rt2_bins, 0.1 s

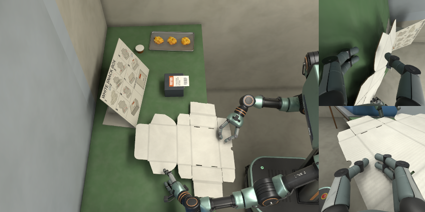R 456 -47 788, 51 78 -38, 86 -47 19, 12, tips 0 -15 145, 12 14 146, -12 14 146. L 746 204 833, 54 -72 -43, 15 -42 90, 60, tips 0 39 145, 12 -38 146, -12 -38 146. Base. Camera 653 797 2368, 9 -55 -83, -100 -7 -6

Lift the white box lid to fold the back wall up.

0 128 128 128 128 128 128 225 128 128 128 128 128 128 128 129 128 128 128 128 128 128 128 133 128 128 128 128 128 128 128 128 128 128 128 128
